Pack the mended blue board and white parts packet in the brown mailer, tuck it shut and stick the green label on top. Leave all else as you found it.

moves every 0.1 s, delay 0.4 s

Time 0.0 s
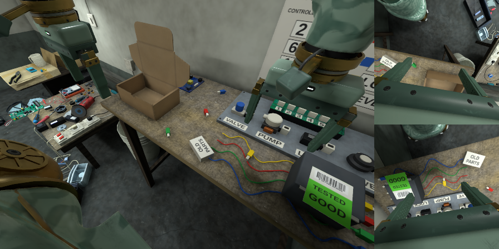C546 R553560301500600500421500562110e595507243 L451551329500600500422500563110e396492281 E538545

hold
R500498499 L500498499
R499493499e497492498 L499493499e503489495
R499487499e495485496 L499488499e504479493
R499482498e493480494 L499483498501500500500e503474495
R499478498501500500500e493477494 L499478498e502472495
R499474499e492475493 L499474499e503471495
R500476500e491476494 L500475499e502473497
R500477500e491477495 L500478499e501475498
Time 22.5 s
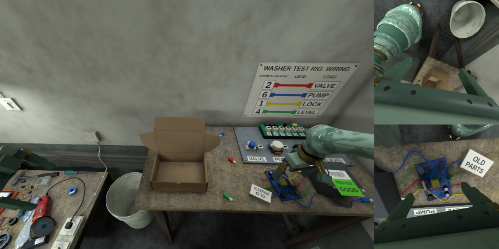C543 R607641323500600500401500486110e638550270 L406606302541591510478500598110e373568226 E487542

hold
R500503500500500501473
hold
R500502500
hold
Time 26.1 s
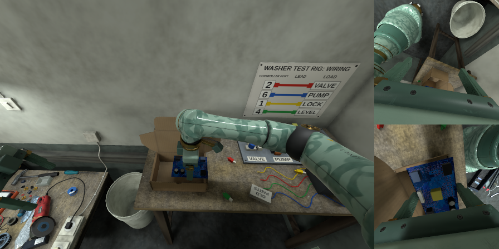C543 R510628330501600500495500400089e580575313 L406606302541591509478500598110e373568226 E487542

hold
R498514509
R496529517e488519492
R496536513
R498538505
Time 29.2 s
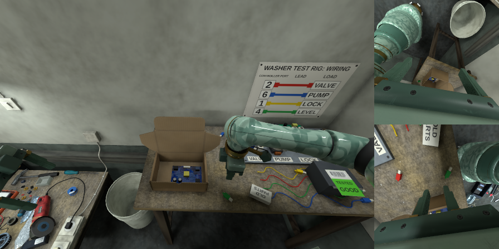C543 R549629322504600500486500401032e614571297 L406606302541591509478500598110e373568226 E487542

R553505512500504498500
R552505515500503498500
R552505516500503498500
R552505517500504498500
R551505517500504498500
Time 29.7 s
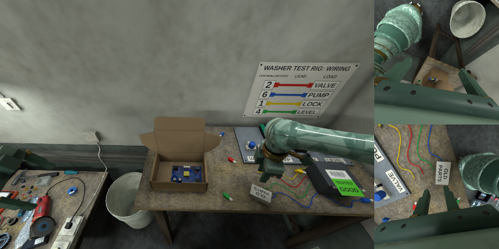C543 R579631320507600498478499402032e631560280 L406606302541591510478500598110e373568226 E487542

R551505517500504498500
R551505517500504498500
R551506517500504498500
R547506515501503498500
R529503509501502498500
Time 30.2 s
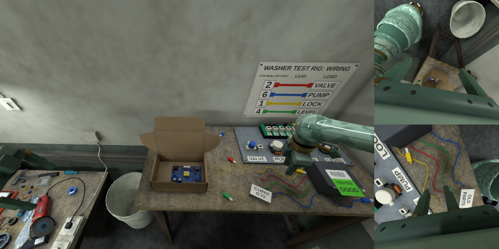C543 R608634329510599496472499404032e636553273 L406606302541591509478500598110e373568226 E487542

hold
hold
R499500500
R500503500500500500500
R499517500
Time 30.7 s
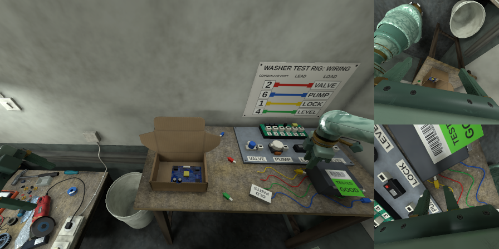C543 R632636336513599495466500406032e635554274 L406606302541591509478500598110e373568226 E487542

R497531501
R497534501
R499529500
R500521499
R500515499
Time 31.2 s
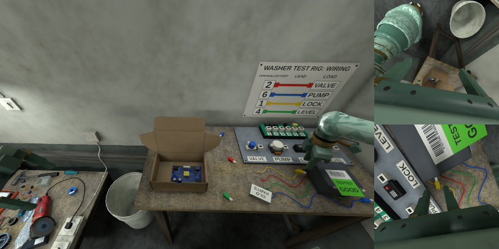C543 R632639337513599495466500406032e635555275 L406606302541591510478500598110e373568226 E487542

R500507499
R500502499
hold
hold
R500499500500500500468
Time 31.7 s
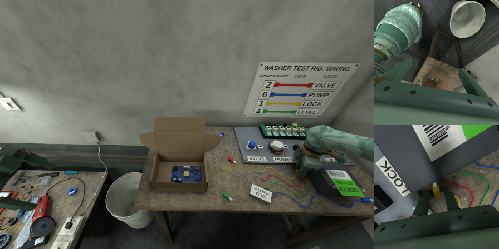C543 R632654337513599495466500406032e631563278 L406606302541591509478500598110e373568226 E487542

hold
hold
hold
hold
hold
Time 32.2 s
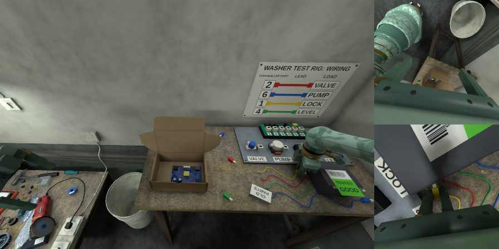C543 R632654337513599495466500406013e631564278 L406606302541591509478500598110e373568226 E487542

R493489499500504500500
R487480498500508500500
R489484497500512500500
R492493497499516501500
R494498497499518501500
R493500497500518500500
R492500497500518500500
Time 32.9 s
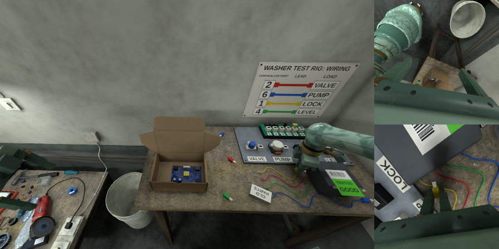C543 R628649336513599495458501409013e633561277 L406606302541591509478500598110e373568226 E487542

R492499496499518500500
R492499496499518501500
R493500497500517501500
R493499497500517500500
R493499497500518500500
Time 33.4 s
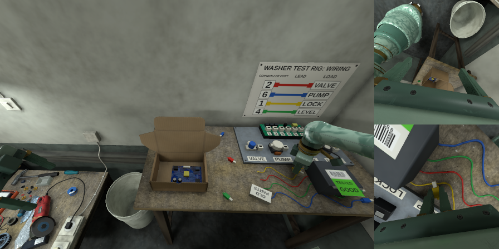C543 R624648335510599491430500429013e632561277 L406606302541591509478500598110e373568226 E487542

R492499497500518500500
R492500497499518500500
R493500497499518501500e499497503
R493499497500518501500
R493499497500517500500
